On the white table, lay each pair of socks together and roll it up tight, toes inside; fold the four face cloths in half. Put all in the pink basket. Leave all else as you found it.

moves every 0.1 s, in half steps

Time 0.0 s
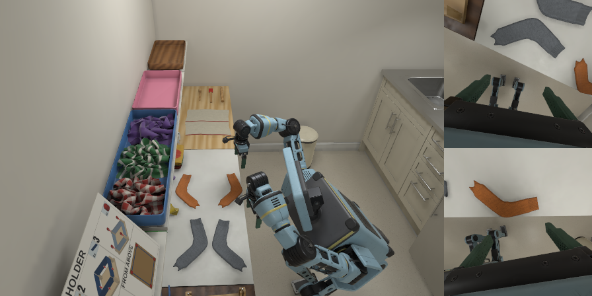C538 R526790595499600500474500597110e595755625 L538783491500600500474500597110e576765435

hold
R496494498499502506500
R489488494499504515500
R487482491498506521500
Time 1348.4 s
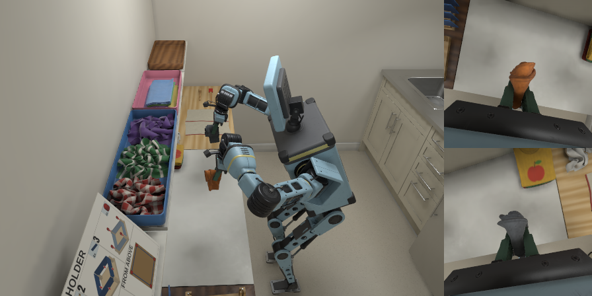C538 R489753611469595498496500600021e528734680 L493753523468595499495500600016e539715452

R503442499e499470488 L502442501e494486506
R502448501e503468490 L502448501e496480507
R502454501e508466493 L502454501499500502500e502476505
R500452500499500502500e510460494 L500452500e506470506
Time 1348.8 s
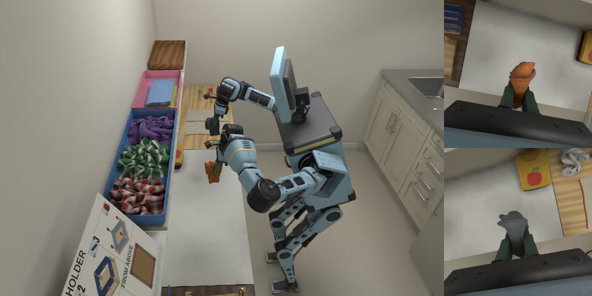C538 R489741611468595498496500600021e528727678 L493741523467594499495500600016e538710454

R500456500e512462495 L502456501e508470506
R502458501e513464493 L503458499e510472507
R502454501e515460492 L500454500499500502500e511468508
R500460500e518462492 L500460500e514470508
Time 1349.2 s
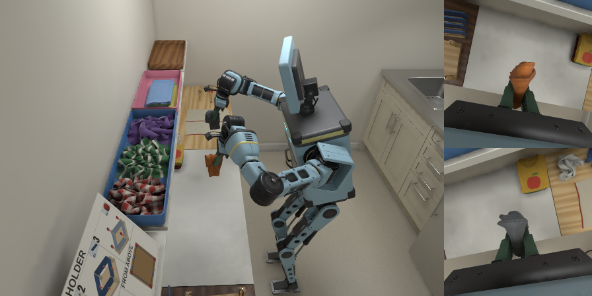C538 R489731611467595498496500600021e531718676 L494731523466594498495500600016e540703455

R500464500e519466490 L500462500e515476510
R500466500e522468489 L500466500e518478512
R498476499e524474488 L497478501501500498500e519486515
R496492500501500498500e524486485 L496492500500500496500e517498516
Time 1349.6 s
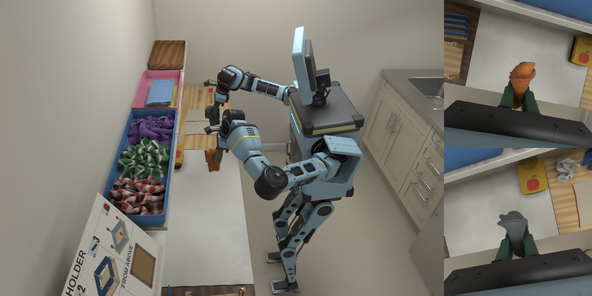C538 R489725611468595498496500600021e536711674 L494724523468595499495500600016e544699458

R496508500500500496500e511506488 L496506500e506516514
R496512500e499514493 L496512500
hold
hold
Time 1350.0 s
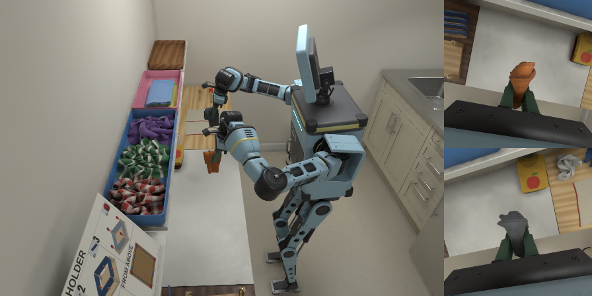C538 R488727611470595498496500600021e537713672 L493727523469595498495500600016e545701460

R504490500
L503496499500500500500
L500498500
hold
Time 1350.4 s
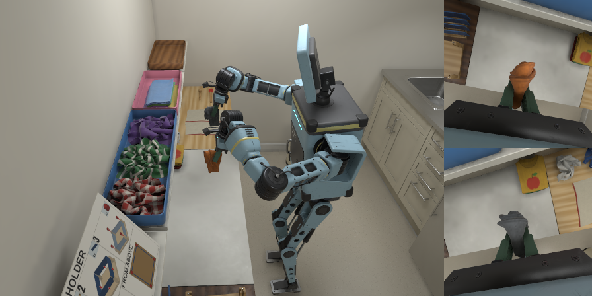C538 R489726611470595498496500600021e537712672 L493726522469595499495500600016e545701460

R500498500
B500498500
B500496500
B501493500
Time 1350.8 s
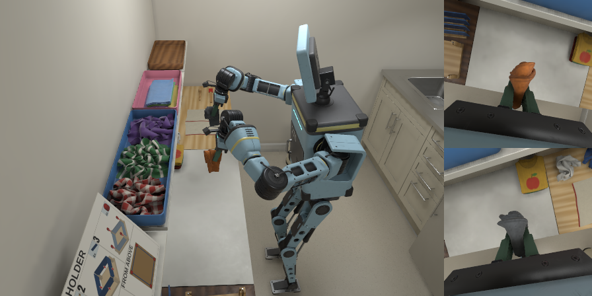C538 R489726612470595499496500600021e537712673 L493726523469595499495500600016e545701460

B502489500
B502486500
B502484500
B503481500
